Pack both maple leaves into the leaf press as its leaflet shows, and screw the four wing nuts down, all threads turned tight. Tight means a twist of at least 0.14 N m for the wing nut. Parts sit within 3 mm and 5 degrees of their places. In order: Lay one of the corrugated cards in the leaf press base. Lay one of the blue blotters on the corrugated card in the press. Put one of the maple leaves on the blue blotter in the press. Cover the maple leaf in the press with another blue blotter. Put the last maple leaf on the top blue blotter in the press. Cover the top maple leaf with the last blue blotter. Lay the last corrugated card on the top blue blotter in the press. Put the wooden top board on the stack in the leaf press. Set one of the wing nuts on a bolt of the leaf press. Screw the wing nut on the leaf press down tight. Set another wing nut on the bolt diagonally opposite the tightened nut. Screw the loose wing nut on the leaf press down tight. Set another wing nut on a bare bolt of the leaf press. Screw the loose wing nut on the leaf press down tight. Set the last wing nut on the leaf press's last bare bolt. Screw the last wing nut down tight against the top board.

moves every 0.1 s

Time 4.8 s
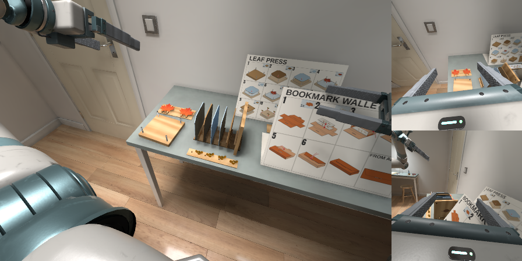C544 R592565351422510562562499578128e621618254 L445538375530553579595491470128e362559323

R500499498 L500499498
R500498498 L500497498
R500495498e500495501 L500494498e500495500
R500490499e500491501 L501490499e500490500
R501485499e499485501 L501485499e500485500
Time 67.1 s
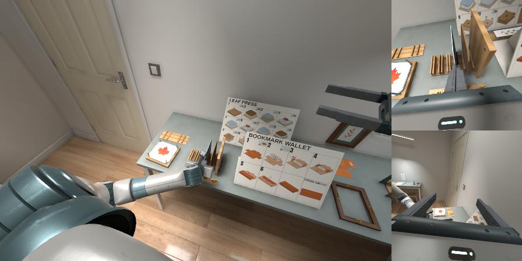C544 R592565351422510562562500578128e621618254 L513690382524568570595500468001e415643312

hold
L499496499
L498483500
L493469501
L475467505
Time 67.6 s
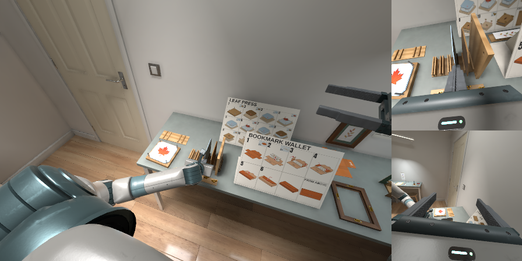C544 R592565351422510562562500578128e621618254 L512685382524568570595500468001e414642313

L455474510500500502500
L448485511502501508500e462475507
L452492510505502515500
L462497507506502520500
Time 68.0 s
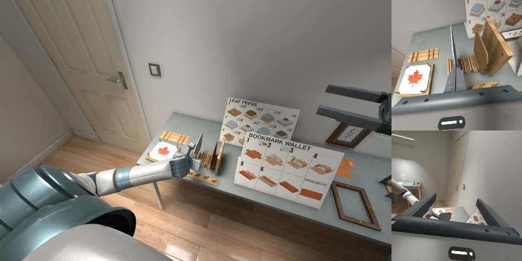C544 R592565351422510562562499578128e621618254 L497679385519568571594508467001e402634316

L468498506507502522500
L472499506507502522500
L472499505507503523500
L471499505507503523500
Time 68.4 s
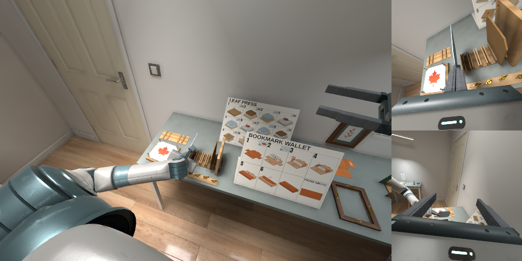C544 R592565351422510562562500578128e621618254 L487679388505565575588532466001e400631319

L471499505507503523500
L472499505507502522500
L473499505507502522500
L473499505507503522500
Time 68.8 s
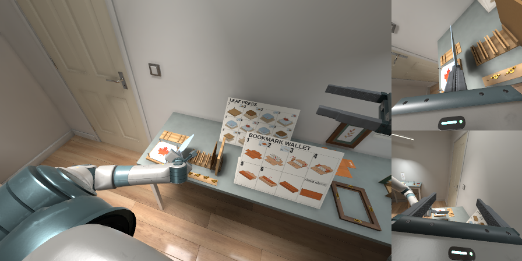C544 R592565351422510562562499578128e621618254 L476679390489557581572561467001e400629321

L473498505507503522500
L473498505508503522500
L473499505508502523500
L473500504507502523500
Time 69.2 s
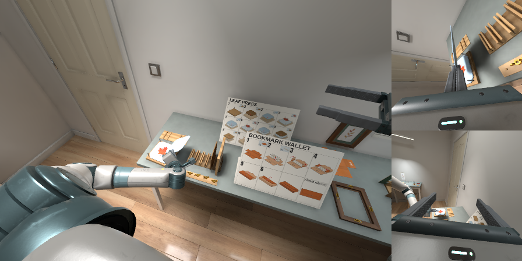C544 R592565351422510562562499578128e621618254 L466679392478544587551581471001e399628322

L473500504507502522500
L474499504507503522500
L474500504507503522500
L475500504507503522500
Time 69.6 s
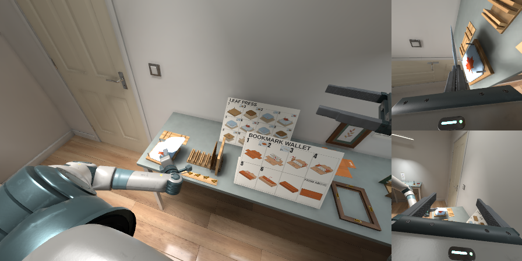C544 R592565351422510562562499578128e621618254 L456679394471530591526594478001e398627322

L475501504507502522500
L471504505507502521500
L469508505506502519500
L474514504504502513500
